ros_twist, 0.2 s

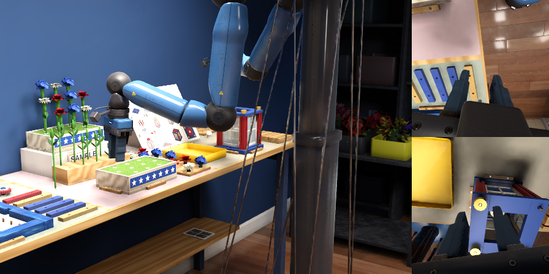R 551 -501 1098, 0 0 -100, 24 -97 0, 37. L 386 364 1010, 5 3 -100, -94 33 -4, 33. Base. Camera -770 1611 1425, 54 -82 -21, -83 -55 0

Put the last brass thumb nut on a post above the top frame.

right_twist: {linear: {x: 0.000, y: 0.000, z: 0.000}, angular: {x: 0.00, y: 0.00, z: 0.00}}
right_gripper: {position: 0.037}
left_twist: {linear: {x: 0.000, y: 0.000, z: 0.000}, angular: {x: 0.00, y: 0.00, z: 0.00}}
left_gripper: {position: 0.033}
cmd_vel: {linear: {x: 0.065, y: 0.053}, angular: {z: -0.01}}
